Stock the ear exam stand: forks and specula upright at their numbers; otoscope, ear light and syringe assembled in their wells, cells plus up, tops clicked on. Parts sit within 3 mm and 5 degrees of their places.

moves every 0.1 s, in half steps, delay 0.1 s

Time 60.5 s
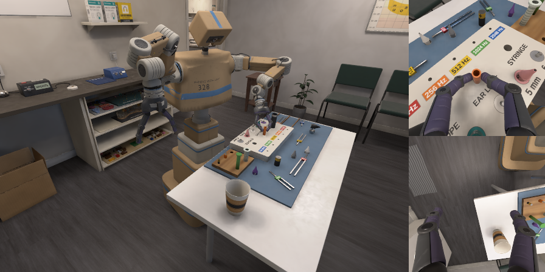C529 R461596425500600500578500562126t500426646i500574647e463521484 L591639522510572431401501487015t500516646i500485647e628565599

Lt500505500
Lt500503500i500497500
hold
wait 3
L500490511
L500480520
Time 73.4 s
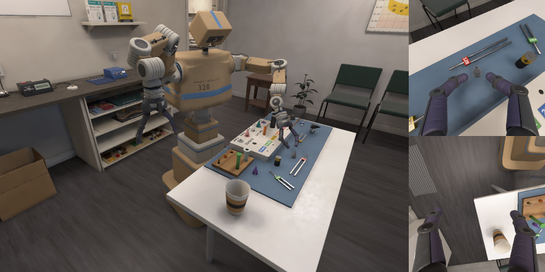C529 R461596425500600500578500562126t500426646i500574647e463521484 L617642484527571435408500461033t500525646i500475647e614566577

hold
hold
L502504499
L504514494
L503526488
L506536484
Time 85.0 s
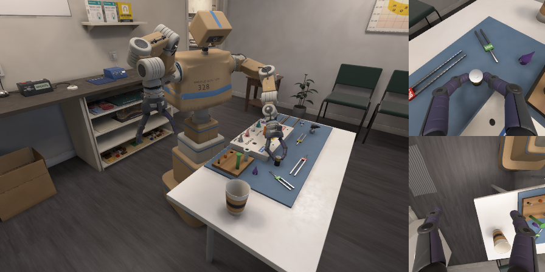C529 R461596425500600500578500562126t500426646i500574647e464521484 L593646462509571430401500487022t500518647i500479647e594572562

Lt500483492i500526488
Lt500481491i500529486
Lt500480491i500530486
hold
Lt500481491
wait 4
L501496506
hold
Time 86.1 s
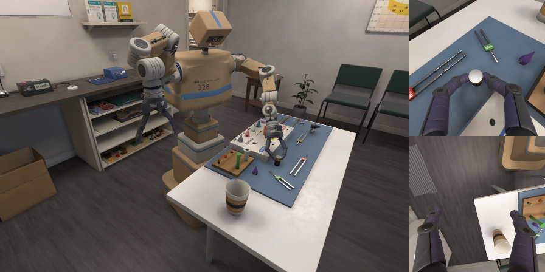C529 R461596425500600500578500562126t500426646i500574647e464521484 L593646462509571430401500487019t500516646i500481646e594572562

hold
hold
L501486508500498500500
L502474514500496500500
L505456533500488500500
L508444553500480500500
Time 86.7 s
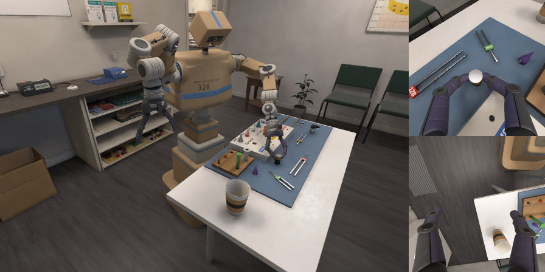C529 R461596425500600500578500562126t500426646i500574647e464521484 L593643464511571430401500485019t500516646i500481646e598568564

L511440576500472500500
L514444592501466502500
L516452598503462501500
L518456601502460499500
L517458604502460499500
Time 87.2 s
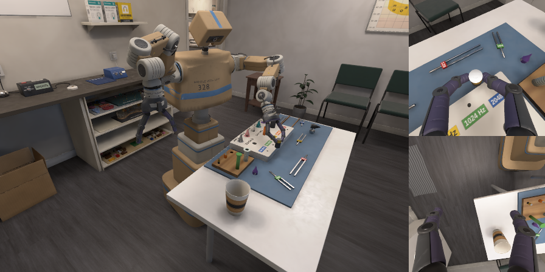C529 R461596425500600500578500562126t500426646i500574647e463521484 L597629485529571436409500458019t500516646i500481646e606556571

L516460602502460499500e485450500
L518460601502458499500e468430496
L518460603502458499500e456414499
L520464602502458499500e449414503
L522464606502456499500e440410508
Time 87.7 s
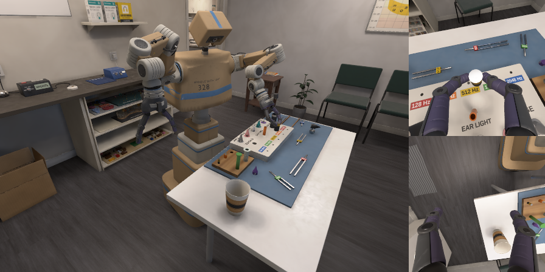C529 R461596425500600500578500562126t500426646i500574647e463521484 L602620511549571450429499430019t500516646i500481646e600537573

L522464606502456499500e438416514
L520466607503456501500e437420521
L519474601504464500500e441430525
L520484596504470500500e454446524
L515494576502482499500e481472517
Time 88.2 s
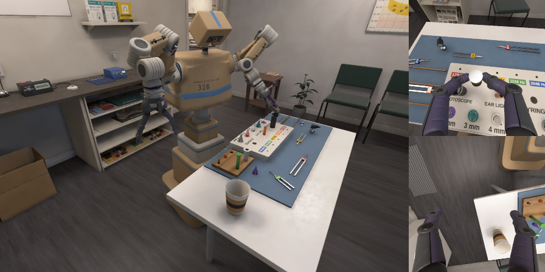C529 R461596425500600500578500562126t500426646i500574647e463521484 L607612537563571469456500410019t500516646i500481646e585518579

L510500552502490499500e499492507
L505502526e503500503
L502500510e503500501
Le502500499
hold
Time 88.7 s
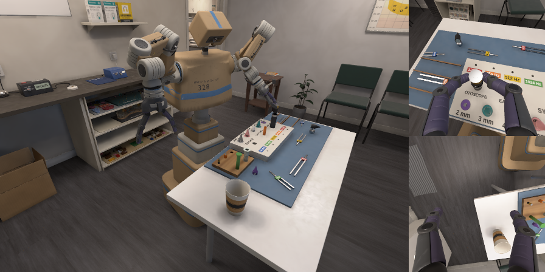C529 R461596425500600500578500562126t500426646i500574647e463521484 L609612546565571474462501408019t500516646i500481646e585517580

hold
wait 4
L499500503
hold
hold
hold
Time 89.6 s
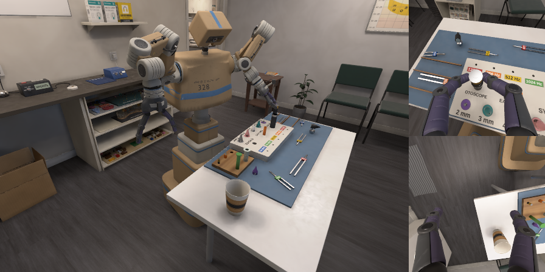C529 R461596425500600500578500562126t500426646i500574647e463521484 L609613546565571474462501408019t500516646i500481646e585517579

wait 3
L501498502
L503500501499500503500
L503504501
L501508502
L499510503
L499508503
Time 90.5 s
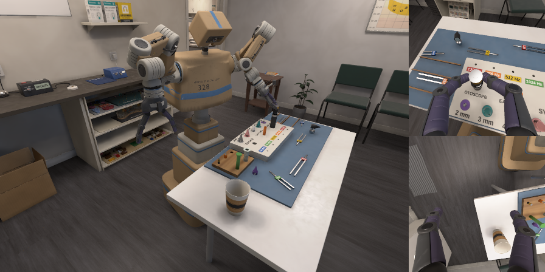C529 R461596425500600500578500562126t500426646i500574647e463521484 L609614546564572474462501408019t500516646i500481646e586518579

L500508504
L500508504
L501508502
L501508502
L499508503
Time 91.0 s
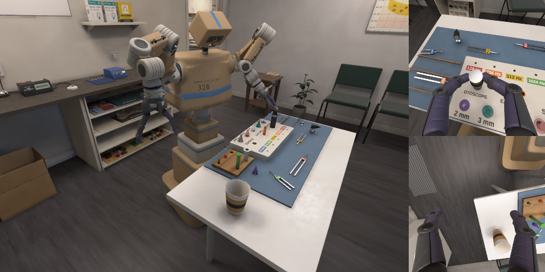C529 R461596425500600500578500562126t500426646i500574647e463521484 L609617546564572474462500408019t500516646i500481646e586520577

L500508504
L500508504
L499508503
L499508503
L501508502
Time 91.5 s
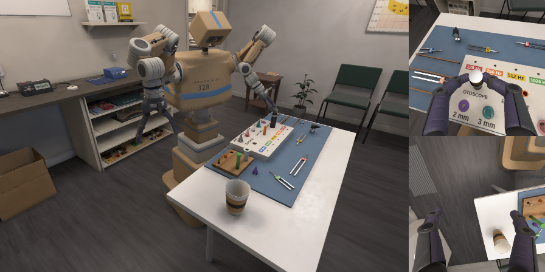C529 R461596425500600500578500562126t500426646i500574647e463521484 L609620546564572474462500408019t500516646i500481646e586523574

L501508502
L499508503
L500504504
hold
hold
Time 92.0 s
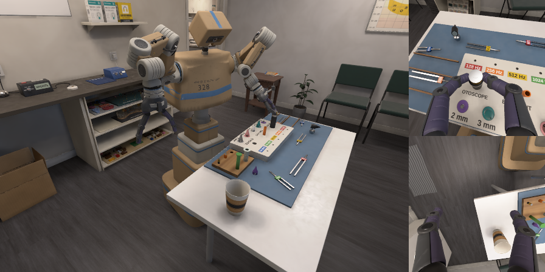C529 R461596425500600500578500562126t500426646i500574647e463521484 L609622546564572474462500408019t500516646i500481646e586524573

hold
Lt500490496i500516494
Lt500499500i500501500
Lt500502500i500498500
Lt500504500i500496500
Lt500508500i500495500
Lt500507500i500495500
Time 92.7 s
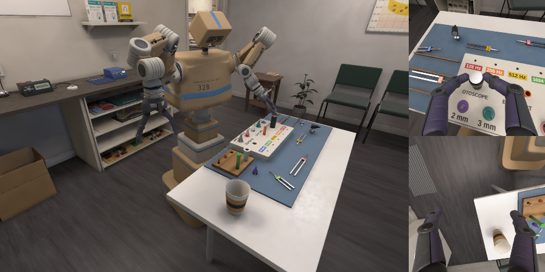C529 R461596425500600500578500562126t500426646i500574647e463521484 L609622546564572474462500408028t500521646i500476647e586524573

Lt500504500i500499500
hold
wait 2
L495490504
L496482506
L508476508
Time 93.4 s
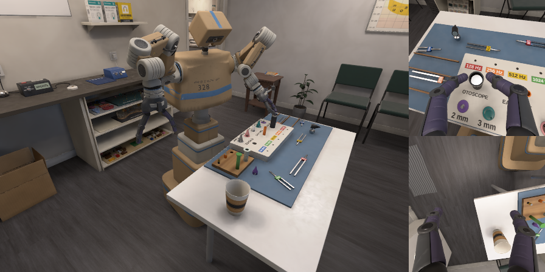C529 R461596425500600500578500562126t500426646i500574647e463521484 L609621546564572474462500408034t500525646i500475647e585523574

L525478509t500505500i500495500
L556490509
L583502506
L597514504499498498500
L599522503e592544547
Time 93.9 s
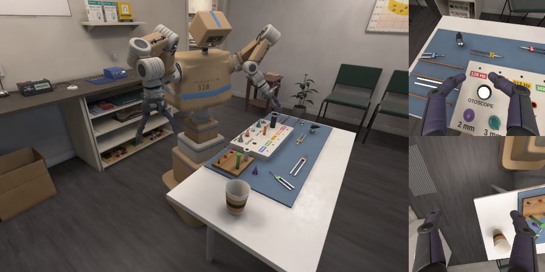C529 R461596425500600500578500562126t500426646i500574647e463521484 L622619547564572474462500408043t500530646i500471647e600524584

L601528502497500499500e602562559
L599534503e599576568
L597538504e589588570
L596542504e577596573
L589542505e560592568
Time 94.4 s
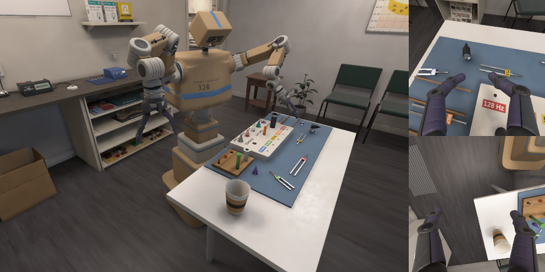C529 R461596425500600500578500562126t500426646i500574647e463521484 L648628547564572474463500407043t500530646i500470647e624543601

L583542506498502496500e543584560
L563530503e526564545
L540520502e514540527
L515506500497500499500e505520511
Le499506503
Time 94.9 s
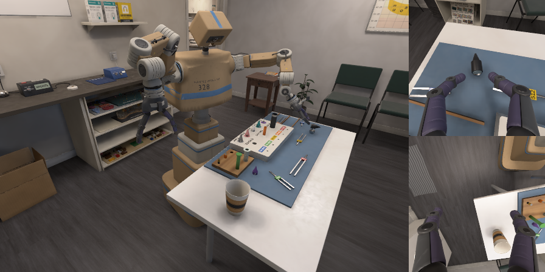C529 R461596426500600500578500562126t500426646i500574647e463521484 L665637548565571474462501407043t500530646i500470647e630556611

L498498501
hold
hold
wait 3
L496496500
hold
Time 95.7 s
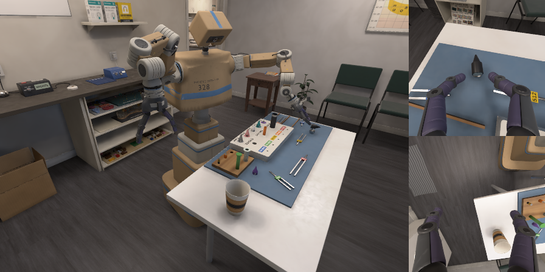C529 R461596425500600500578500562126t500426646i500574647e463521484 L665637548565571474462500407043t500530646i500470647e630556611

hold
hold
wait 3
L504508500
L510522498
L517538495
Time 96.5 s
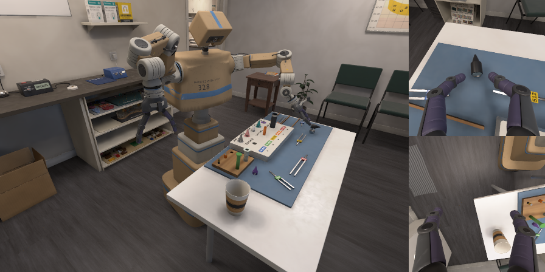C529 R461596425500600500578500562126t500426646i500574647e463521484 L666639547565571474462500407043t500530646i500470647e630558610

L523544492
L523546492498502501500e504544500
L519540494e503542503
L514528498
L510516498
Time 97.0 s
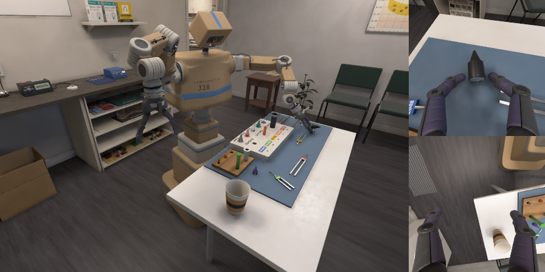C529 R461596426500600500578500562126t500426646i500574647e463521484 L671650545565571473462500408043t500530646i500470647e631566609

hold
hold
hold
Lt500494500i500505500
hold
Lt500494500i500505500
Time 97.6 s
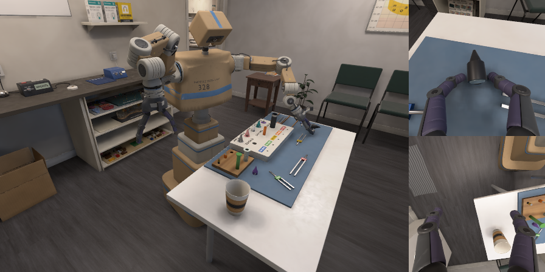C529 R461596425500600500578500562126t500426646i500574647e463521484 L672651545565571473462500408038t500527646i500472647e631567609

Lt500494500i500505500
Lt500494500i500505500
Lt500497500i500506500
Lt500486494i500521492
Lt500472486i500540478
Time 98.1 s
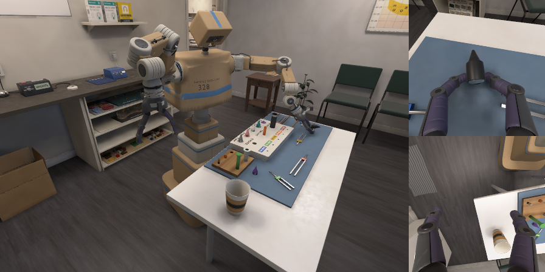C529 R461596425500600500578500562126t500426646i500574647e463521484 L672651545565571473462500408028t500521647i500477647e631567609

Lt500463477i500551464
Lt500464478i500550465
Lt500464479i500551465
hold
hold
L494486502
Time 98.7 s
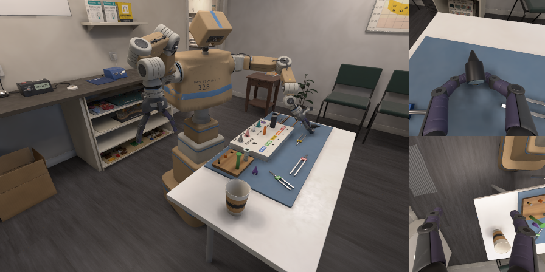C529 R461596425500600500578500562126t500426646i500574647e463521484 L672651545565571473462500408024t500519645i500478646e631567609

L487474501
L468458501
L446444501
L423438503
L408436503e486462458
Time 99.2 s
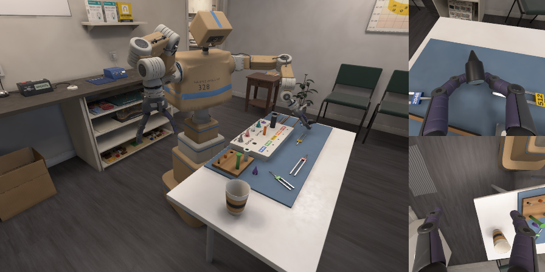C529 R461596426500600500578500562126t500426646i500574647e463521484 L661641545565571472461499408024t500519645i500478646e630561609

L403438503e473442438
L402440501e459422424
L399442502503498501500e439406415
L399446504e420400415
L398444507e403400422
